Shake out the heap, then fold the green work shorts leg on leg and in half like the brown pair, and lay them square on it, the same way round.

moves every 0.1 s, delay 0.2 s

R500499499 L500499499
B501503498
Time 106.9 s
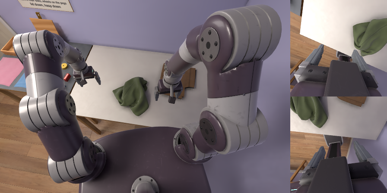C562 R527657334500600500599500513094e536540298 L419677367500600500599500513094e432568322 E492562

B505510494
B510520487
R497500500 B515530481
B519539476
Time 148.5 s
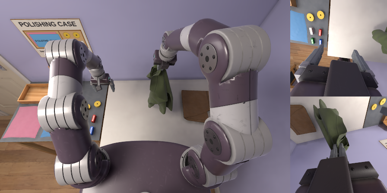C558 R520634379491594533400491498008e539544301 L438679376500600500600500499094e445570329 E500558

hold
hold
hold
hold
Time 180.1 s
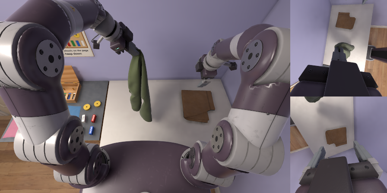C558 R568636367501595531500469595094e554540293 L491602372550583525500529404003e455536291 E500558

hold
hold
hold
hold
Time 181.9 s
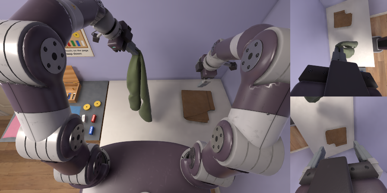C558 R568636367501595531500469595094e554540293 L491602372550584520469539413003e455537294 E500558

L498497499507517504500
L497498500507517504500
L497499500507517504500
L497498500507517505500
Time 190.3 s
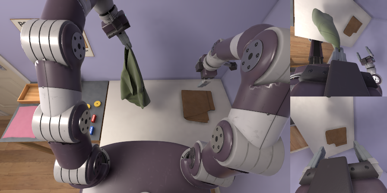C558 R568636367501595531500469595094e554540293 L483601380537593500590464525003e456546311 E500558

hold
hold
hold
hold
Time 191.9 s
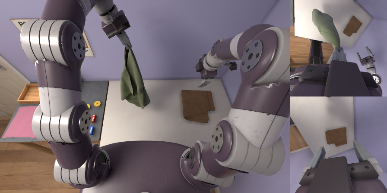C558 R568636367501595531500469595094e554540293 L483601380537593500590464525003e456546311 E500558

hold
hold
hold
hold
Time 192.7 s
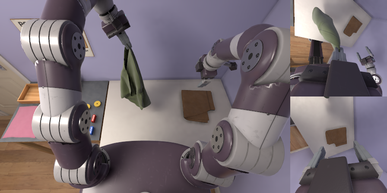C558 R568636367501595531500469595094e554540293 L483601380537593500590464525003e456546311 E500558

hold
hold
hold
hold
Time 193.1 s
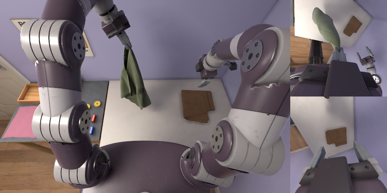C558 R568636367501595531500469595094e554540293 L483601380537593500590464525003e456546311 E500558

hold
hold
hold
hold
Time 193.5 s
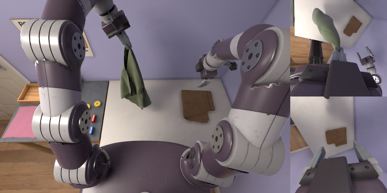C558 R568636367501595531500469595094e554540293 L483601380537593500590464525003e456546311 E500558

hold
hold
hold
hold
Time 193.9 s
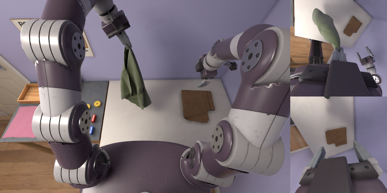C558 R568636367501595531500469595094e554540293 L483601380537593500590464525003e456546311 E500558

hold
hold
hold
hold
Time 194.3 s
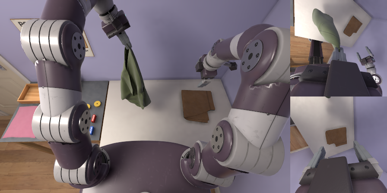C558 R568636367501595531500469595094e554540293 L483601380537593500590464525003e456546311 E500558

hold
hold
hold
hold
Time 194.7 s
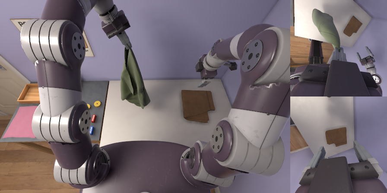C558 R568636367501595531500469595094e554540293 L483601380537593500590464525003e456546311 E500558

hold
hold
L502501502499498500500
L505503506498495500500
L508506510497491500500
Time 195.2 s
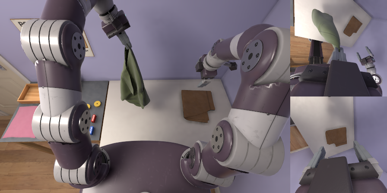C558 R568636367501595531500469595094e554540293 L483601380537593499590464527003e456547312 E500558

L510509513496489499500
L511510514496488499500
L511510514496488500500
L511509514495488500500
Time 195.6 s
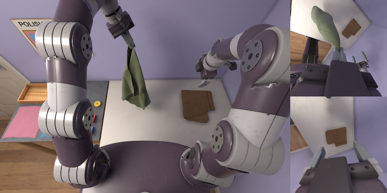C558 R568636367501595531500469595094e554540293 L487605386537593499584466542003e458551318 E500558

L511509513496488499500
L509507511497490499500
L506505507498493500500
L502502503499496500500
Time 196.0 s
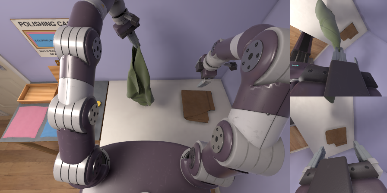C558 R568636367501595531500469595094e554540293 L492610392538593499576470558003e461558324 E500558

hold
L499498498
hold
hold
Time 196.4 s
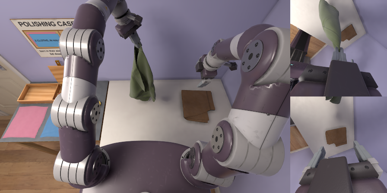C558 R568636367501595531500469595094e554540293 L493611393538593500574470561003e461559325 E500558

hold
R499502502501502500500
R499508507503504500500
R498516513505506500500
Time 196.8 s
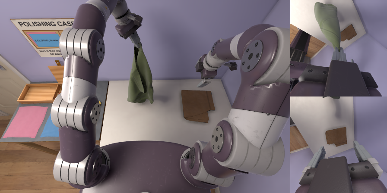C558 R568636367502595532501468595094e554540293 L493611393538593500574470561003e461559325 E500558

R496522519508509500500
R494527523510511501500
R490532526513512503500
R486535527516513505500
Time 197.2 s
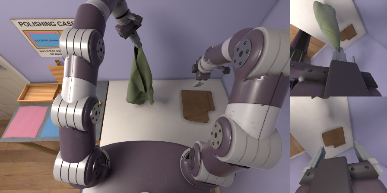C558 R567646376506591540513459590094e554545301 L493611393538593500574470561003e461559325 E500558

R481536526518513508500
R475537523520513511500
R467535518522511515500
R462532512522509519500e489540529 L499498498
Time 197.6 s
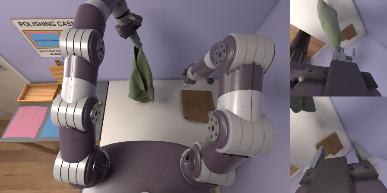C558 R559662387506579561535442573094e552558313 L493611393538593500574470561003e461559325 E500558

R457530504521507523500e487542528
R455525495520505527500
R454521485518503530500
R456515477515501532500
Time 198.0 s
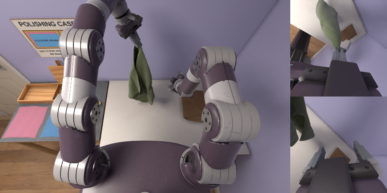C558 R542675390493557582563439548094e546575324 L493611393538593500574470561003e461559325 E500558

R460510471513500533500
R465505467510499532500
R471501466508498530500e490535505
R476498467506497527500
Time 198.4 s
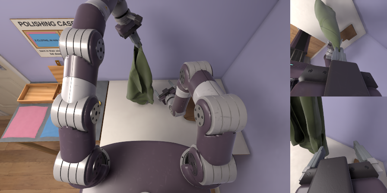C558 R525681379473533591586466538094e540592327 L493610393538593500574470561003e461559325 E500558

R482497471504497523500
R488497476503497518500
R492497482503498513500
R496497489502499507500
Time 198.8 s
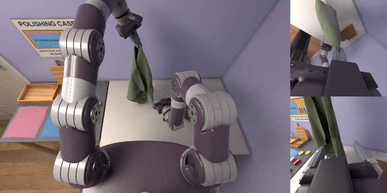C558 R517680367462516591592495539094e537603327 L493611393538593500574470561003e462559325 E500558

R498499494501499503500
R499499498
hold
hold
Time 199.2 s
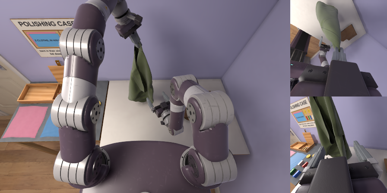C558 R516680365460512591592500540094e537605327 L493610393538593500574470561003e461559325 E500558

hold
hold
hold
hold
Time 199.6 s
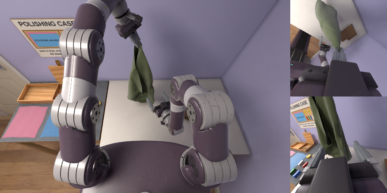C558 R516679365460512591592500540094e537605326 L493610393538593500574470561003e461559325 E500558

hold
hold
hold
hold
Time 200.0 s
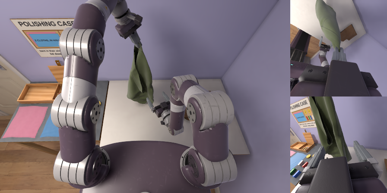C558 R516679365460512591592500540094e537605326 L493610393538593500574470561003e461559325 E500558

hold
hold
hold
hold
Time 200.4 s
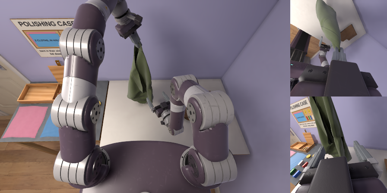C558 R516679365460512591592500540094e537605327 L493610393538593500574470561003e461559325 E500558

hold
hold
hold
hold
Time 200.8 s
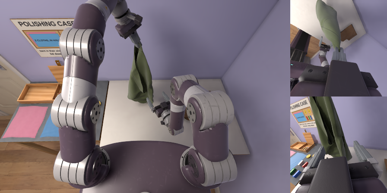C558 R516679365460512591592500540094e537605326 L493610393538593500574470561003e461559325 E500558

hold
hold
hold
hold
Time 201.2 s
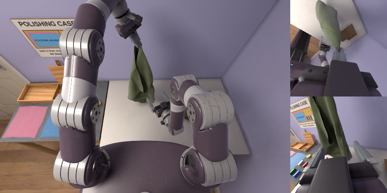C558 R516679365460512591592500540094e537605327 L493610393538593500574470561003e461559325 E500558

hold
hold
hold
hold
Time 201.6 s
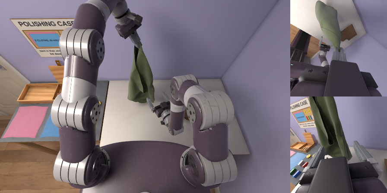C558 R516679365460512591592500540094e537605327 L493610393538593500574470561003e461559325 E500558

hold
hold
hold
hold
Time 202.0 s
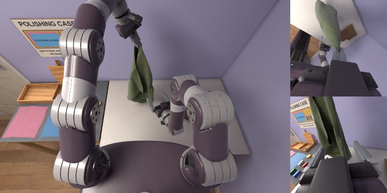C558 R516679365460512591592500540094e537605327 L493610393538593500574470561003e461559325 E500558

hold
hold
hold
hold
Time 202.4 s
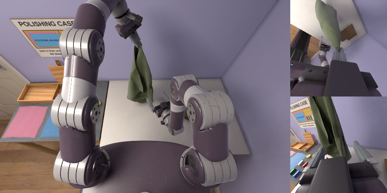C558 R516679365460512591592500540094e537605327 L493610393538593500574470561003e461559325 E500558

hold
hold
hold
hold
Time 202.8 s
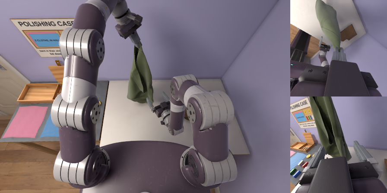C558 R516679365460512591592500540094e537605327 L493610393538593500574470561003e461559325 E500558

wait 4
R495500501500499500460
R489500503500498500460
R483500505501496500463
R479501506501495501500
